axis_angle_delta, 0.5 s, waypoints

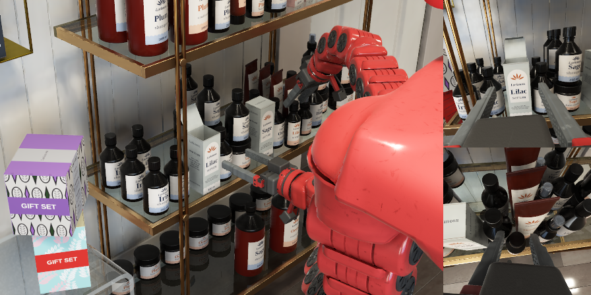R 813 -458 658, 58 -8 -81, -14 -99 0, 38. L 701 -161 648, 100 7 -4, 7 -100 0, 64. Camera -330 813 1496, 65 -58 -50, -66 -75 1

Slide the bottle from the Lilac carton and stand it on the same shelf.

right position: -6.1 1.0 3.3; rotation: 0.11 0.99 0.00 9.4; gripper: 3.8
left position: 0.0 0.0 0.0; rotation: -0.73 -0.66 0.17 0.1
